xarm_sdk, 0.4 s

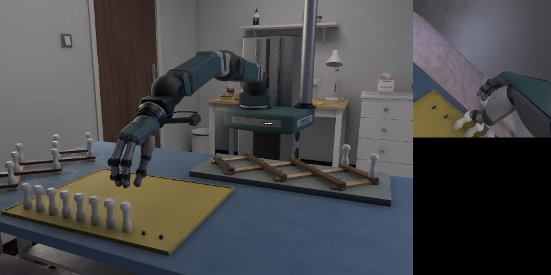R 909 151 895, 32 5 -94, 93 15 33, 33, tips 15 23 124, 24 71 126, 6 71 125. Base. Camera 1372 641 1127, -81 -54 -22, -56 83 -1
arm.set_servo_cartesian([908.7, 150.8, 894.5, 160.8, 0.0, 99.1])
arm.set_gripper_position(290)
arm.move_thumb(14.9, 23.1, 124.3)
arm.move_index(23.8, 71.1, 125.6)
arm.move_middle(6.3, 70.6, 125.4)
base.move(0.0, 0.0, 0.0)

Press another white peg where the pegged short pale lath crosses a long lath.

arm.set_servo_cartesian([915.7, 140.5, 879.1, 160.4, -0.1, 98.3])
arm.set_gripper_position(289)
arm.move_thumb(14.6, 23.1, 124.8)
arm.move_index(23.8, 71.0, 125.6)
arm.move_middle(6.4, 71.4, 125.5)
